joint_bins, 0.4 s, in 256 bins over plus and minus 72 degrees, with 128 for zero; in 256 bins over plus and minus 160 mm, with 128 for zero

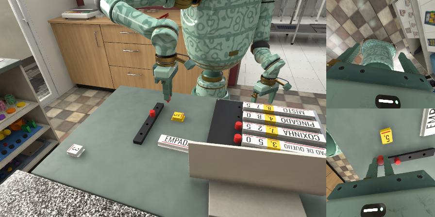R joints 65 94 -75 120 109 -89 8, 332 -455 936, 0 0 -100, 72 -70 0, 18. L joints 12 -1 -37 96 48 -127 82, 345 44 734, 0 0 -100, 0 -100 0, 110. Torso joints 342. Base. Camera 880 -706 1312, -75 31 -58, 42 91 -6

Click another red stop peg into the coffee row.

143 97 122 120 131 109 157 0 128 128 128 128 128 128 128 255 128 128 128 128
